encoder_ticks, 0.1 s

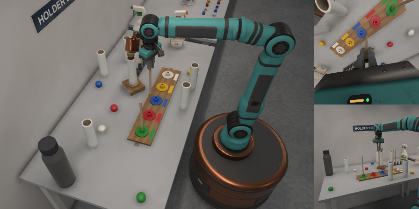R joints -9 -7 99 0 88 36, 581 80 289, 0 -1 -100, 46 89 0, 10. Base. Camera 304 1065 1145, 16 -65 -74, -97 -25 1
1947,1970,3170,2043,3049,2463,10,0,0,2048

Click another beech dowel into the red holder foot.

1870,1970,3177,2048,3043,2484,0,0,0,2048
